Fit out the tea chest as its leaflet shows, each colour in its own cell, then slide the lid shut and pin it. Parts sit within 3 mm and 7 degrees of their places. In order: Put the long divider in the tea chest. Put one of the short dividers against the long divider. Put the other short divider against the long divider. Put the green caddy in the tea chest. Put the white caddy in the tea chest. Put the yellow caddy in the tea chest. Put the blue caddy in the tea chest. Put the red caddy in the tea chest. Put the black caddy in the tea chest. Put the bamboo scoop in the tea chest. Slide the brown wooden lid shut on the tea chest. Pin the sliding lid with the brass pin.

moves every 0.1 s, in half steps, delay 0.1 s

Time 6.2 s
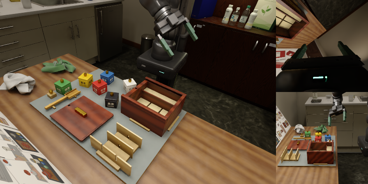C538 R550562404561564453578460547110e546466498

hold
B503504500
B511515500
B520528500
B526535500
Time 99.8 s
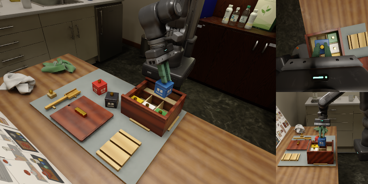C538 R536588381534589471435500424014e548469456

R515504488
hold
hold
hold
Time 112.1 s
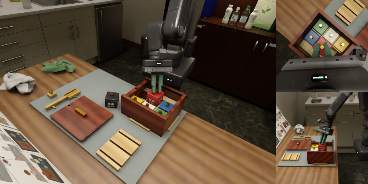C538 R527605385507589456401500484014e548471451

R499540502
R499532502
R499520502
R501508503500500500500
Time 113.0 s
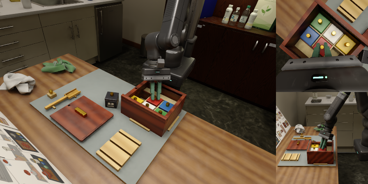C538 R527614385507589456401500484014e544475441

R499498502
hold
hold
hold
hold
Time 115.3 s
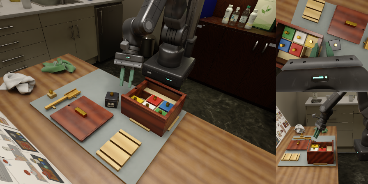C538 R492604391489587452402500522024e535473451

R450522510499516502500
R478514504499508502500
hold
hold
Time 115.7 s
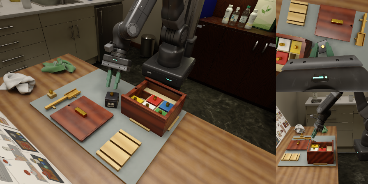C538 R479608392483587453406500534024e528476447

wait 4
R501498503
hold
hold
R502500501
hold
hold
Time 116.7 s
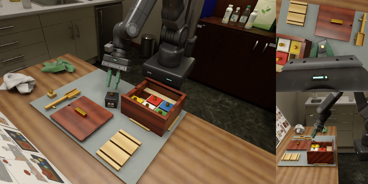C538 R479608393483586453406500534024e528476447

R502510501
R500524500
R500534500
R500534500
R502530501502500501500
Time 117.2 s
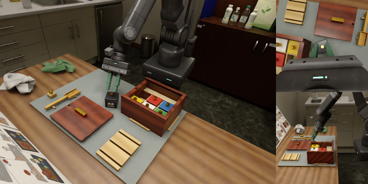C538 R479613392483586453406500534024e525478444

R501522503
R502510501
hold
hold
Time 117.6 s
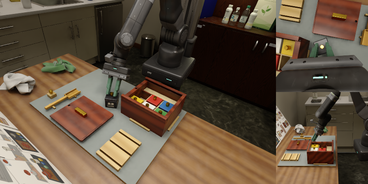C538 R479618392482587454406499534024e521481440

hold
R501500503500500500476
hold
hold
R502498501
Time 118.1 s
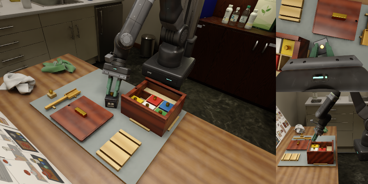C538 R479618393483587454406499534024e521481440

hold
hold
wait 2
R502478501
R502454501
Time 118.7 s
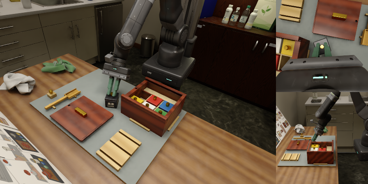C538 R479618393483587454406499534014e521481440

R506428501500502500500
R511410501500504500500
R526406502500510500500
R541412504500518500500
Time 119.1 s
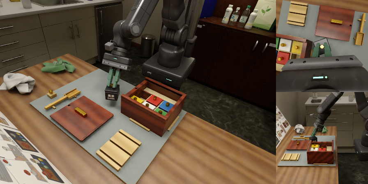C538 R480603392482587454407500535014e532474450

R553432503500524500500
R558452501499526502500
R559468500497526501500
R561482500498526499500
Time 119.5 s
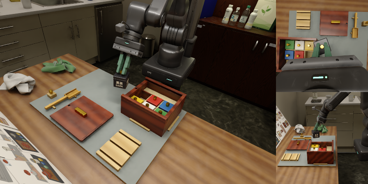C538 R491588393475587458413499550014e546468463

R563490501498528499500
R567500501498530499500
R571508503498532499500
R560516502500526500500
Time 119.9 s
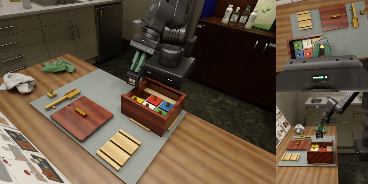C538 R505586393466587464426499567014e552467468

R540520501500518500500
R520514501499510497500
hold
R499500502
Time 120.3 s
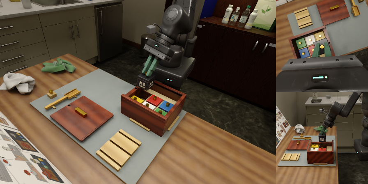C538 R515589394461587469436499577014e554467466

hold
R500500500
hold
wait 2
R499518502
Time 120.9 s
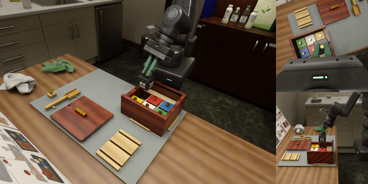C538 R515589394462587469436500577014e554467466

R497538501
R495548502
R494546503500498500500
R495538504
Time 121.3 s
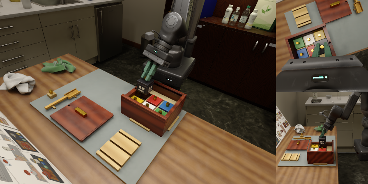C538 R514596394461587469437499577014e551469458

R500530504
R501532503
R499536502500500500500
R500540500
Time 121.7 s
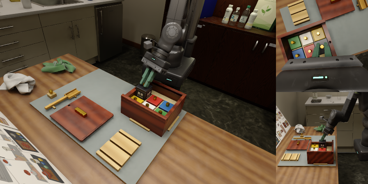C538 R514603394461587469436499577014e545471450

R502540501
R501532503
R501522503
hold
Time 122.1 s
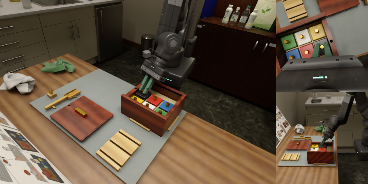C538 R513613394461587469436499577014e538476441

hold
R500500500
hold
R500500500500500500510
hold
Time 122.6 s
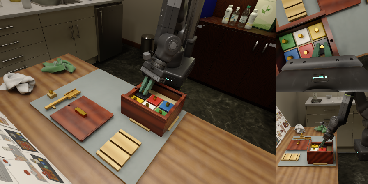C538 R514614394461587469436499577014e537476440

hold
hold
hold
hold
R499476502
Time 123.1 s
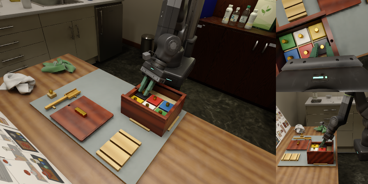C538 R514614394461587469436499577024e537476440

R497454501
R483446502501498498500
R463446501
R438458501503496499500
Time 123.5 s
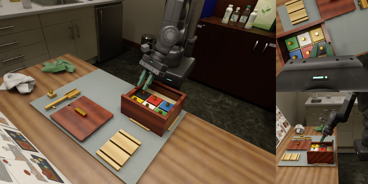C538 R511605394463587469435500576024e542472448

R414480500504492497500
R405496500504492497500
R414504500503494499500
R423504500503494499500
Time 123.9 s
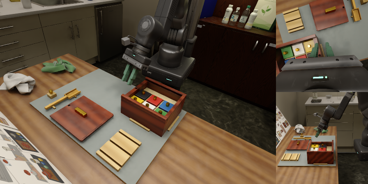C538 R493601394466589468431500573024e540471452

R423506500504494500500
R421508499505494498500
R419512500505494498500
R409514502504494497500
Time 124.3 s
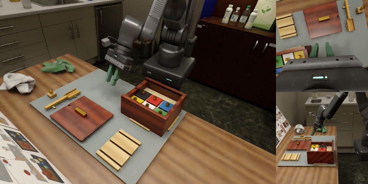C538 R476603394469590468428500569024e534474447

R397518502505492496500
R395522501505492496500
R396524500504492497500
R398524500504492497500
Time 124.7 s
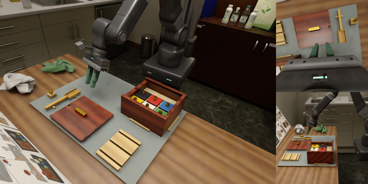C538 R457607393473591469425500566024e520480442

R398528500504492497500
R402532502504492497500
R409534502504492497500
R431532502503494499500
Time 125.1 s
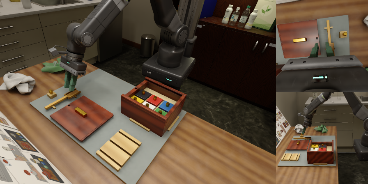C538 R431615393478593470420501560024e504490438

R459528501502496501500
R482514500
hold
hold
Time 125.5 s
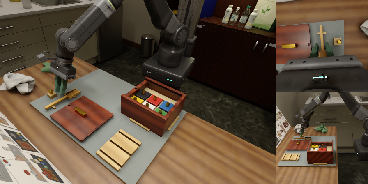C538 R423620393480593471418500558024e495498436

hold
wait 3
R504496500
hold
hold
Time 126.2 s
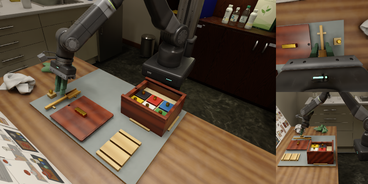C538 R423619393479593471419500558024e495498436

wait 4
R502510501
R503524504
R503532504
R502534501
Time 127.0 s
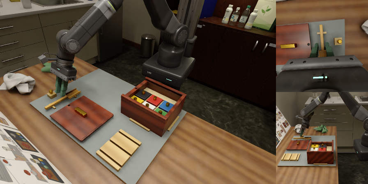C538 R423622393479593471419500558024e494499435

R502530501
R502522501
hold
hold
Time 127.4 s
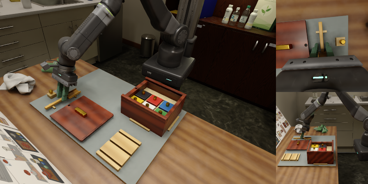C538 R423629393479593471419500558024e491503433

hold
R502498501500500500476
hold
hold
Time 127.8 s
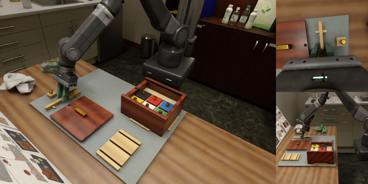C538 R423629393479593471419500558024e491503433

hold
hold
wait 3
R506476501500502500500
R515454501500506500500
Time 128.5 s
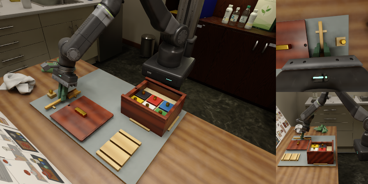C538 R423629393479593471419500558011e491503433

R539438503502514501500
R563432501502524501500
R579438501502532501500
R585454502503536499500
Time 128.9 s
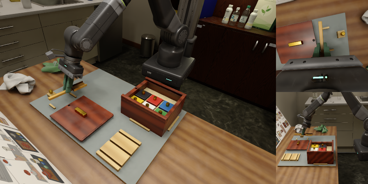C538 R433615394475593475428499569011e501493436

R588466504503536499500
R588470504504536502500
R588474504504538502500
R587478503503538499500
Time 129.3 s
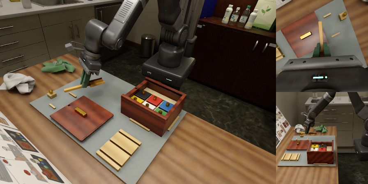C538 R452608394469594485449497586011e517484437

R587482503501536498500
R588484504502536501500
R590486505502536501500
R588488505503538499500
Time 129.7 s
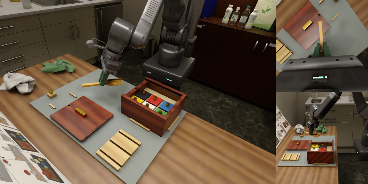C538 R471604395465594496474495597011e530478439

R588488505501538498500
R590490505501536498500
R590492505503536499500
R588494504503538499500
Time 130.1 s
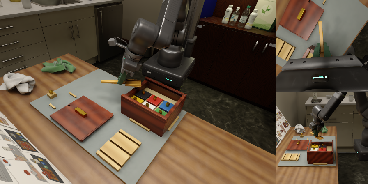C538 R490602396466594506502494600011e540476440

R588496504503538499500
R590496505504536497500
R591498503504536497500
R591500503503538499500
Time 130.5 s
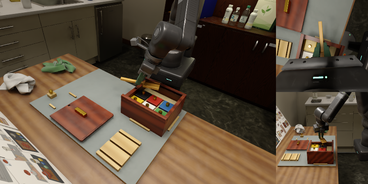C538 R507601396468593517526492596011e549475440

R588502504503538499500
R584502504501534498500
R569506502501526498500
R546508502502520496500
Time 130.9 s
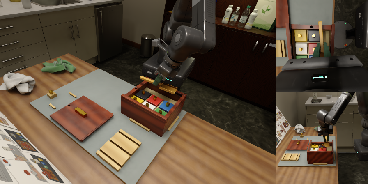C538 R529601397474593527552491585011e557475438

R524506501
hold
hold
hold
hold
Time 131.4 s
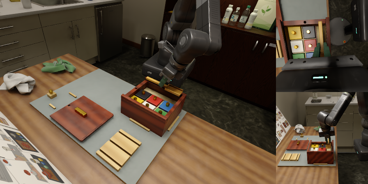C538 R533602397477593529558489581011e559476437

hold
R497500501
hold
hold
R499500502
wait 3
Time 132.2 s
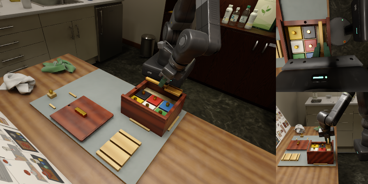C538 R533602397477593529558489581011e559476436

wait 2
R498520504
R500540504499502502500
R502544505
R503540506
